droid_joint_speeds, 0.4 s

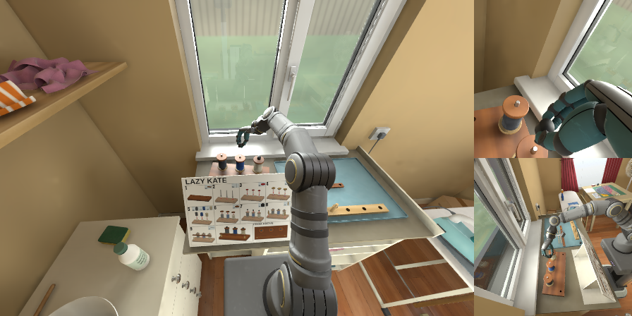R joints 9 39 12 65 31 55 -36, 615 98 235, -17 30 -94, 88 47 -1, 13, tips 13 27 104, 18 53 105, 4 51 105. Torso joints 588. Base. Camera 22 154 717, 72 -5 -69, -6 -100 0

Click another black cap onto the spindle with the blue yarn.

[0.02, 0.14, 0.03, 0.04, 0.03, -0.15, -0.12, 1.00, 0.000, 0.000, 0.000, 0.000, 0.000, 0.000, 0.000, 0.000, 0.000, 0.000, 0.000, 0.000, 0.000]
